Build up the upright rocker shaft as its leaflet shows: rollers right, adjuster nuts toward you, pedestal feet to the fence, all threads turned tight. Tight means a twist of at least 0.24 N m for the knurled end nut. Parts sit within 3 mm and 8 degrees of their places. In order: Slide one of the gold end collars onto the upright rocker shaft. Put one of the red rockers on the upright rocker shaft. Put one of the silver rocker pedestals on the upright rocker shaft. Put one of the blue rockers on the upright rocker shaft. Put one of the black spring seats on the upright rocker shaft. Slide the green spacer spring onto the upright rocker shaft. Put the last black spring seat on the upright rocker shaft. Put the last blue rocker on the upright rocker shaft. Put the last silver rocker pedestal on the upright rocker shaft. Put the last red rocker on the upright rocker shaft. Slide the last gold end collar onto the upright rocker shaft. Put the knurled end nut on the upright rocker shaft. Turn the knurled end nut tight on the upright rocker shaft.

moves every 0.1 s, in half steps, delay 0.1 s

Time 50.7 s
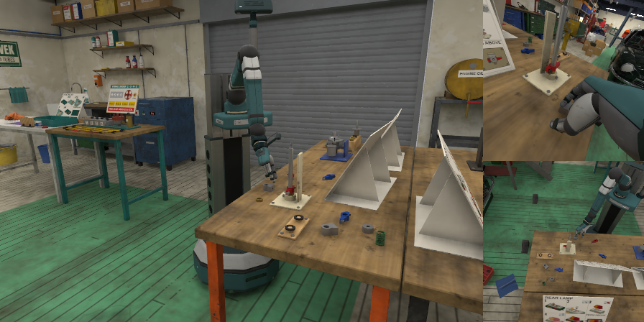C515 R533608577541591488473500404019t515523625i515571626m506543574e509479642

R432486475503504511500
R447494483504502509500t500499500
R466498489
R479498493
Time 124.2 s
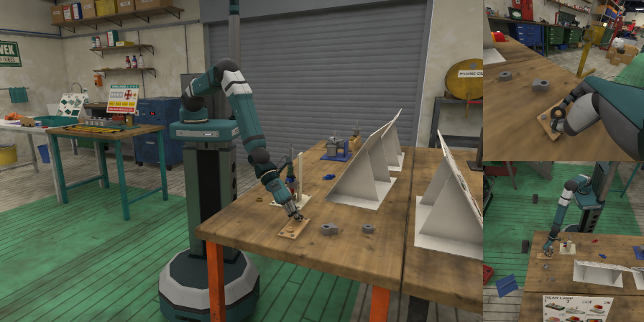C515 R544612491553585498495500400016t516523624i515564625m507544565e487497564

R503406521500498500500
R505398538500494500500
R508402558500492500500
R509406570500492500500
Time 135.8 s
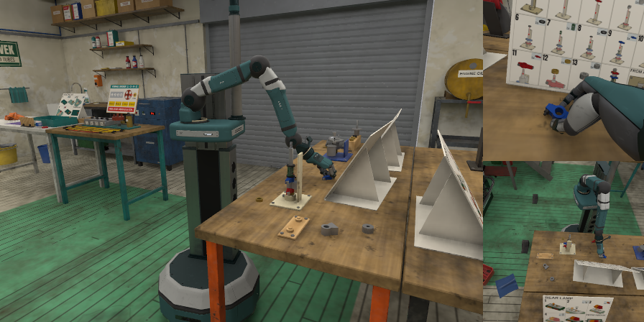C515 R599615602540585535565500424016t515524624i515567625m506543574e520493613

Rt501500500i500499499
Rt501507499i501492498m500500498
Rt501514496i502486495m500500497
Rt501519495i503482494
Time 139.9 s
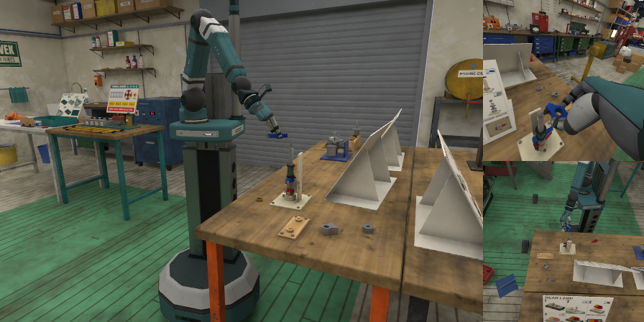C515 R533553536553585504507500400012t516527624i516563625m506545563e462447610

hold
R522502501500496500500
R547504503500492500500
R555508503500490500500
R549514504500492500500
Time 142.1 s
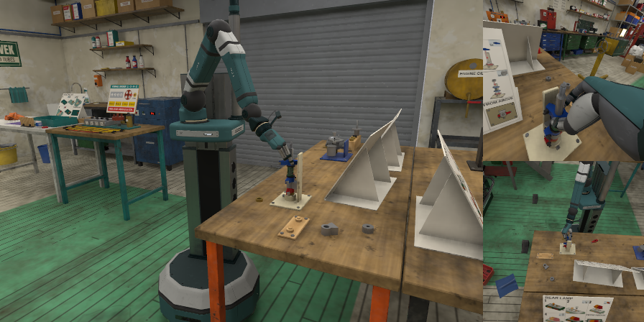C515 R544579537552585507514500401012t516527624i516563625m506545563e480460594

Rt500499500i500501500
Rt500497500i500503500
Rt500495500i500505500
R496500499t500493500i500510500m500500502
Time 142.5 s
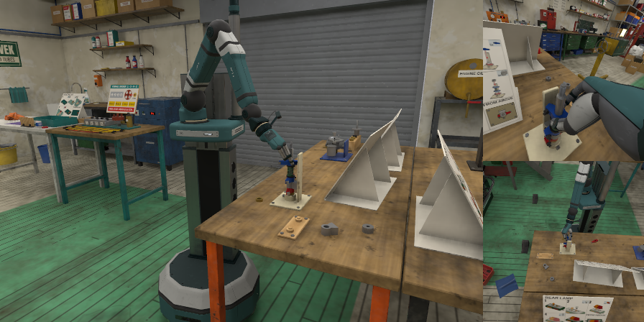C515 R544579537552585507514500401015t516525624i516564625m506545563e480460593

R479498495500504500500t500495500i500508500m500500506
R460498486500508500500t500498500m500500507
R460498469500510500500m500500506
R472500456500510500500m500499505
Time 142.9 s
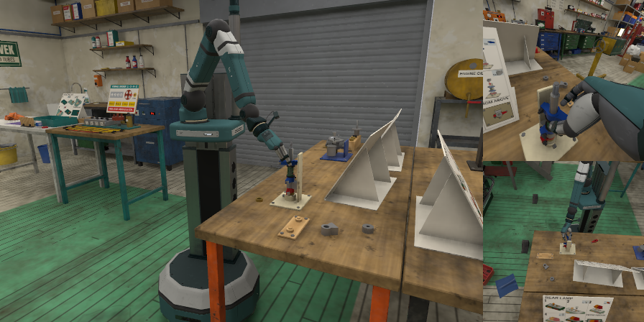C515 R540579536553585506511500401025t516519624i516574625m506544568e478459593

R488500456500508500500m500499504
R499500465
R504498476
R504498484
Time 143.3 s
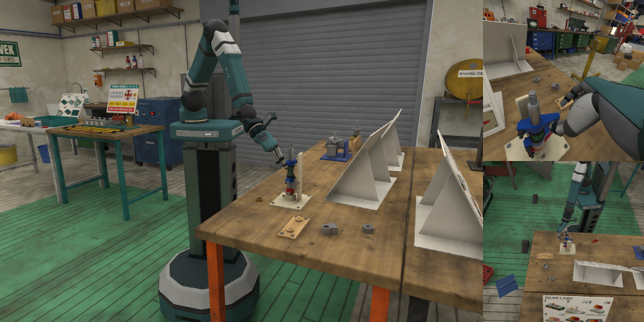C515 R537579528553585503505500400025t516519624i516574625m506543574e477460590

R502498490
R499496498
R486484507500502498500
R476468515
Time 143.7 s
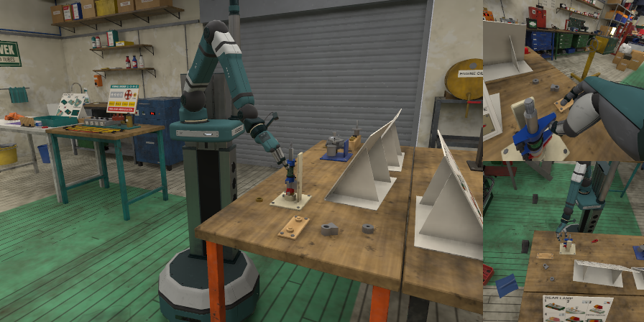C515 R538578526553585503505500400025t516519624i516574625m506543574e477461590

R474456520
R480454522500500500500
R489468518
R495482511
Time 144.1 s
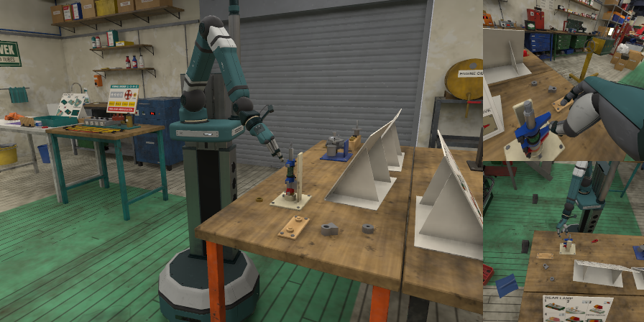C515 R533571529553585502504500400025t516519624i516574625m506543574e472455596

R499492504
hold
hold
R504518476499498506500t499498500i499502500
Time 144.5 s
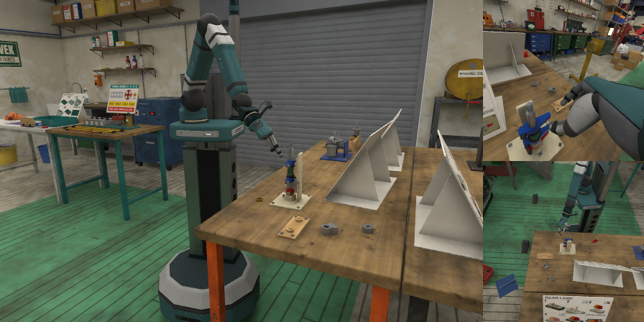C515 R533568531553585502504500400025t516519624i516574625m506543574e470453598

R509538449497496512500
R515554423498494516500
R516558411498494516500t500499500i500501500
R517560407498494516500
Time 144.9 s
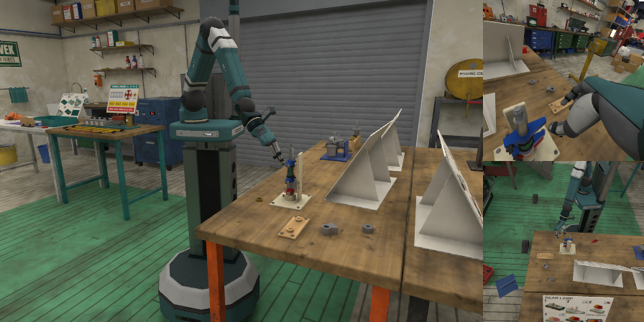C515 R534573524549587503506500400027t515518624i515576625m506543574e474459590

R521560406497494514500
R530556406498494510500
R534552405498496508500
R540550407499498506500
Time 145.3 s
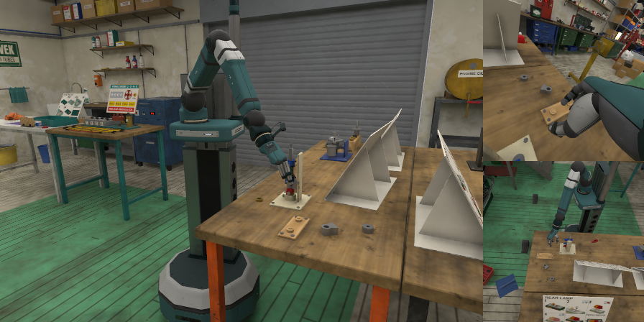C515 R539587503538592504511500401028t515517624i515576625m506543574e481473577

R545548410499498504500
R547546411498498501500
R545544412498498501500
R536536429
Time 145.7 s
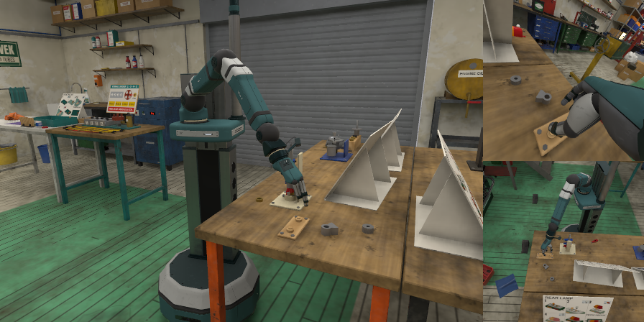C515 R548597485535594505514501401028t515517624i515576625m506543574e486492567

R526526447498500500500
R514514468
R507508481498500500500
hold
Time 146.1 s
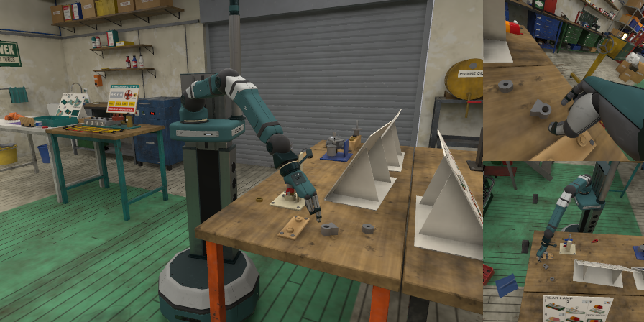C515 R554603474534594505514501401028t515517624i515576625m506543574e489508562

hold
hold
hold
hold
R504502499499494504500
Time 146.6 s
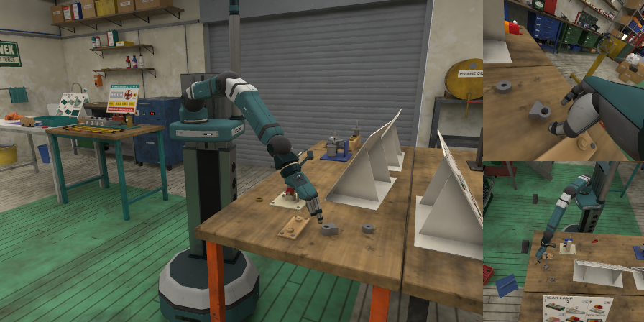C515 R555604473534594505514500401028t515517624i515576625m506543574e489509561

R510506500498488510500
R515508500495482513500
R515508500495480513500
R515508500495480513500
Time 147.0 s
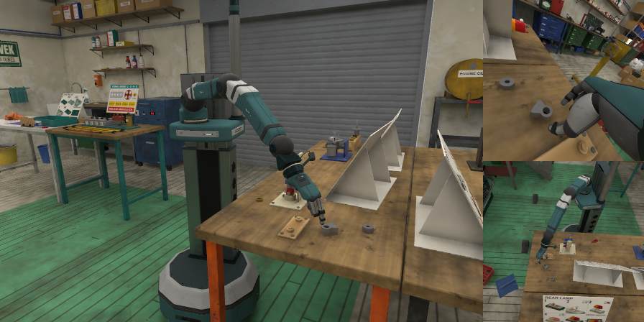C515 R556605472528596505521499402028t515517624i515576625m506543574e490512561

R515508500497482514500
R514510501497482514500
R516510502495480513500
R516514502495482513500
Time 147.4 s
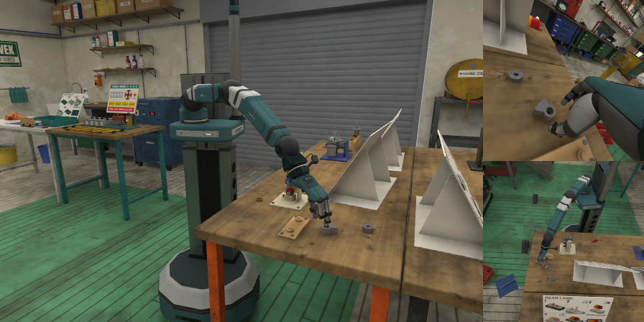C515 R559607472518598506534499406028t515517624i515576625m506543574e492518561

R515520500497484512500
R513526499498490508500
R513528499
R508522500498498500500
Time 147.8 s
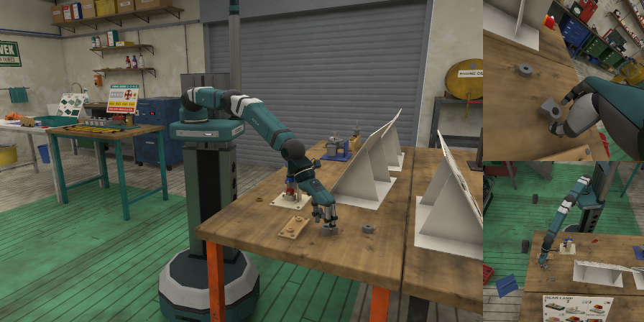C515 R561611472509599505545500411028t515517624i515576625m506543574e493527562

R504514499
hold
hold
hold
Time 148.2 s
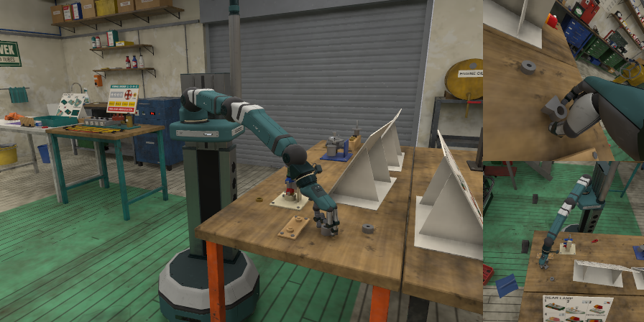C515 R562614472509599505546500411028t515517624i515576625m506543574e493533562

hold
R500500500
hold
hold
R500498502t500505500i500495500
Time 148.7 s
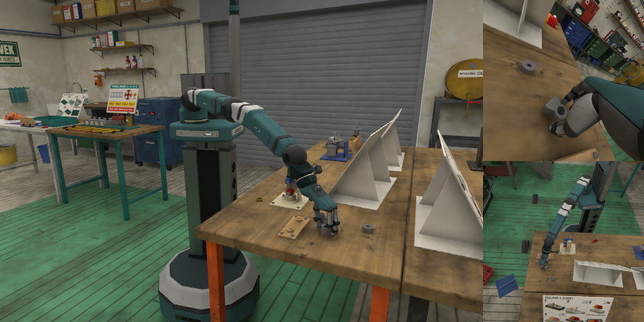C515 R563614472509599504546500411028t515517624i515576625m506543574e493533562

hold
R501498502t500505500i500495500
Rt500504500i500495500
Rt500504500i500495500
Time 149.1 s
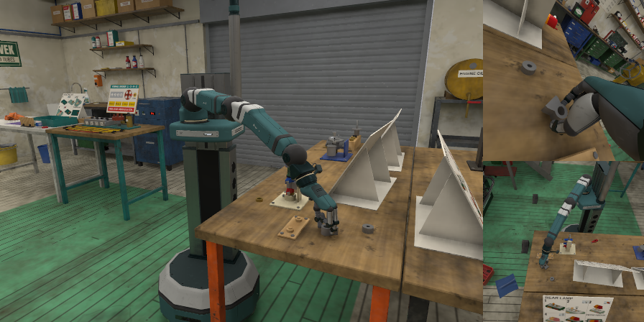C515 R563614472510599504546500411020t515522624i515571625m506543574e493532562

Ri500495500
Rt500504500i500494500
Rt500504500i500494500
Rt500501500i500498500
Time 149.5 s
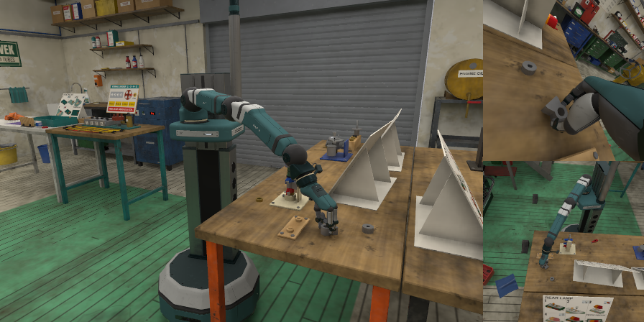C515 R563614472510599504546500411015t515525624i515567626m506543574e493532562

Rt500505499i501494498m500500499
Rt501509498i502491497m500500497
hold
Rt500510498i501490498m500500497
Rm500500497
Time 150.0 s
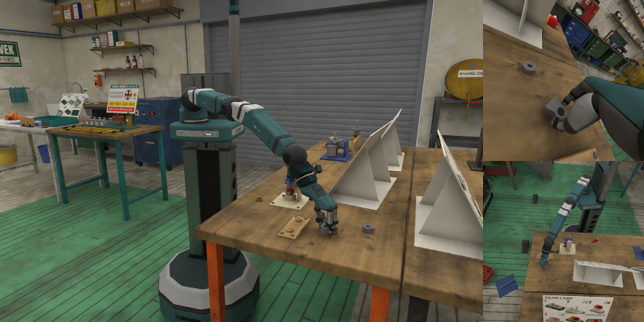C515 R563614472510599504546500411014t515526624i516565625m507543571e493532562

Rm500500497
hold
Rm500500497
R498500500503508495500
R496502499505516489500
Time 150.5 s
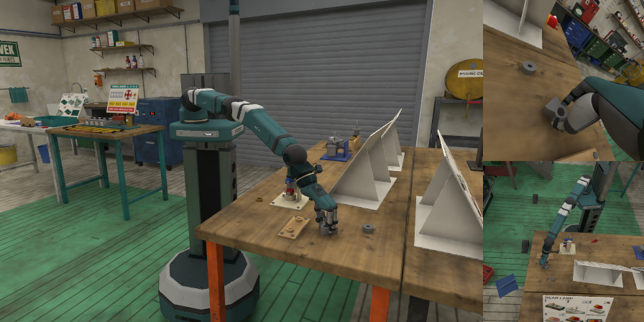C515 R563614472510599504546500411014t515526625i515565626m507544568e493532562

R494502500506524483500t501510497m500500497
R494502500507528479500
R494502500508530477500
R494502499506528477500m500501498
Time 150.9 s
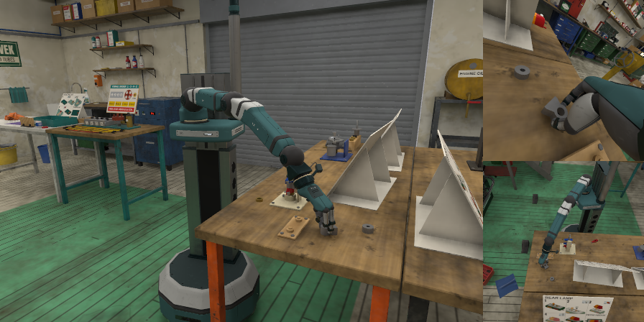C515 R563614473519598506534499406013t515526624i515565626m507544565e493527562

R494502500506528475500
R494502500504528474500
R496502501502526474500
R496502501503524472500
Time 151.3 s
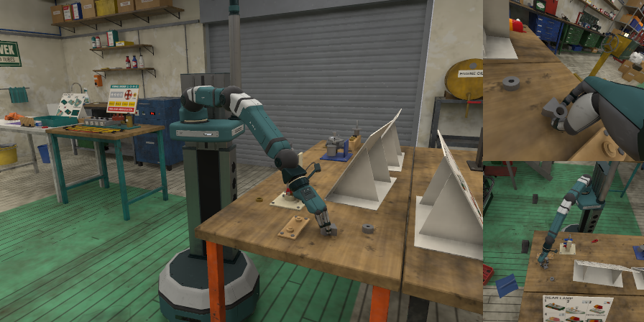C515 R562614473539592504512499401014t515526624i515565626m507545562e492522561

R495502503501524471500
R495502503501522471500
R495504503500522469500
R495504503498520468500
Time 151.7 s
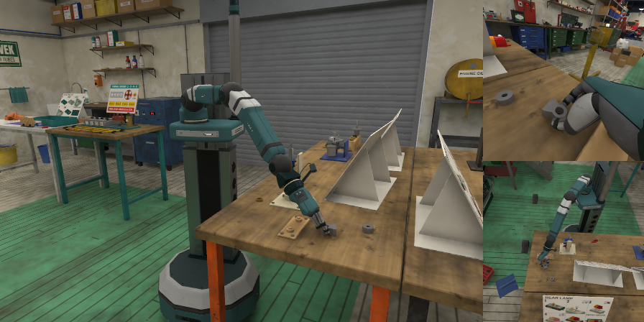C515 R562614473557582497495500400014t515526624i515565626m507545562e492519561

R495504503496514474500
R497504503497510481500
R500502502499506487500
R500502500t502509498
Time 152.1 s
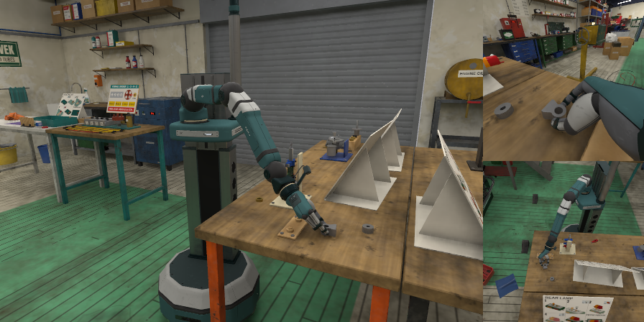C515 R562614473570570488484499401014t515526624i515565626m507545562e492519561

hold
hold
hold
Rt501515496i502485495m500500501
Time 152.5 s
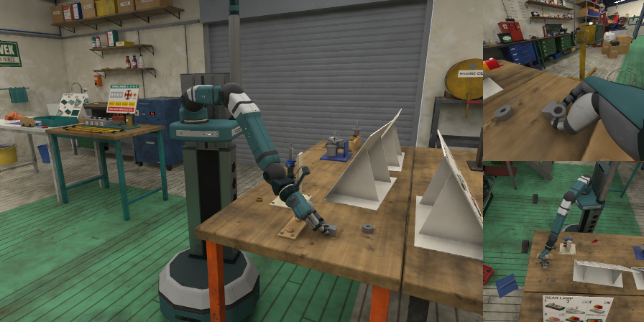C515 R562615473572568487482500402014t516526624i515565626m507545562e492520561

R500502500t502521494i503479492
hold
Rt502522494
R500500502
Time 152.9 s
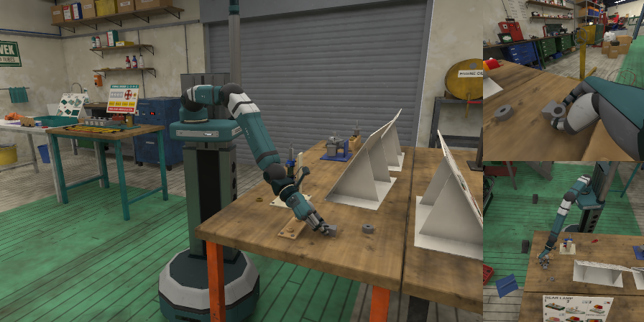C515 R562615473572569487482500402013t516526624i515564625m507545563e492520561

Rm500501500
hold
R500494500
R500472500
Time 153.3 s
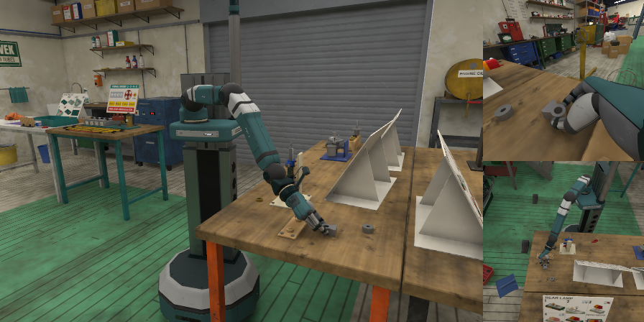C515 R562615473572569487482500402013t516526624i515564625m507545563e492520561

R498446501
R490420514
R482406532
R472408555
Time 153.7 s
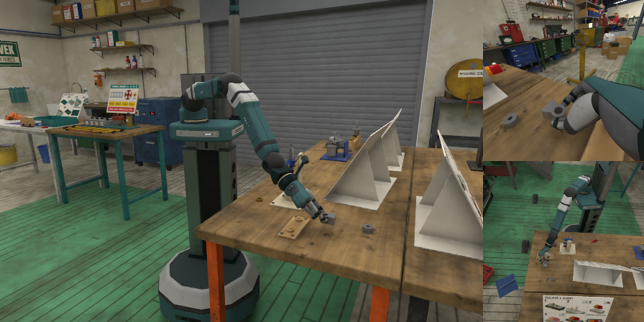C515 R560603475572568487482500402013t516526624i515564625m507545563e491511562

R463418573500498502500
R457426582
R457428582501496502500
R457430582501496504500
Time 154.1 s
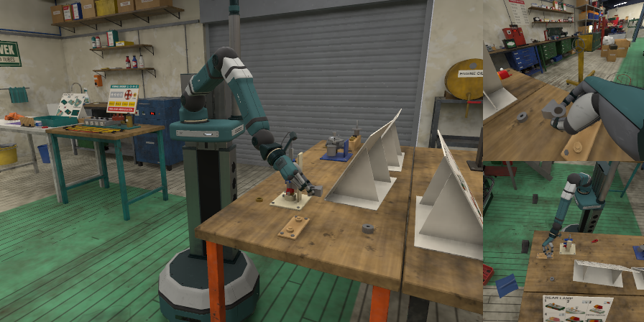C515 R552586489572569487483499401013t516527624i515564625m507545563e486487569

R457428582
R455428581501498502500
R455428580501498502500
R455428580501498502500
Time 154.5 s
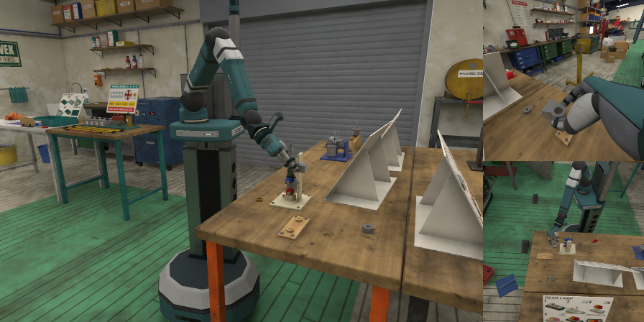C515 R544574503571570489485499401013t516526624i515564625m507545563e479468581

R455430581501496504500
R460432587500494506500
R471436592502490509500
R487446600501484513500
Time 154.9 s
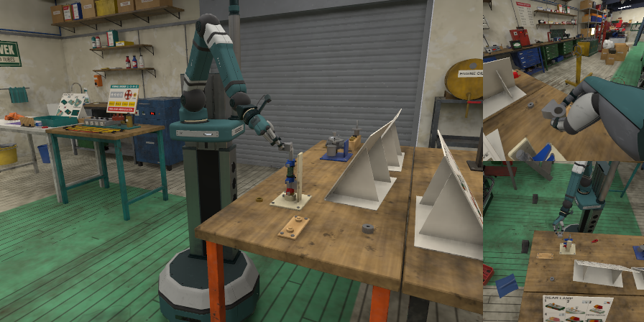C515 R533558522569572491488499401013t516526624i515564625m507545563e469454596

R500458605502476517500
R513470606501472521500
R521480598501470521500
R521488581500472516500
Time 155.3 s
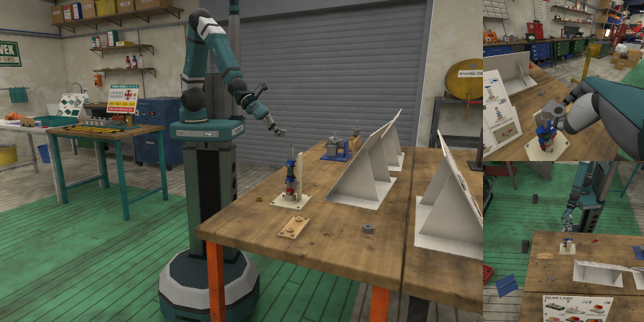C515 R533550543560580502504499400013t516526624i515564625m507545563e460445613

R516492562501478513500
R511494540500486508500
R507498522501492504500
R506498510
